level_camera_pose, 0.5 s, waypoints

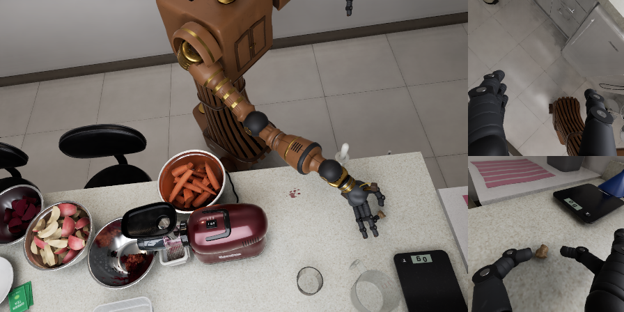R 363 1162 393, 72 51 -47, -46 -16 -87, 41, tips 0 -30 129, 23 102 129, 0 29 131, -23 102 129. L 392 946 1196, 28 90 -33, -69 -5 -72, 126, tips 0 76 145, 23 -74 147, 0 -74 147, -23 -74 147. Camera 1200, -11 87 48, 99 12 0
R591790348572551453454484413041t500500500i500500500m500500500r500500500 L598736549528590467431495428126t500500500i500500500m500500500r500500500

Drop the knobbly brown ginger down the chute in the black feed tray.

R595797346574546451453483413041t500501500m500501499r500500499
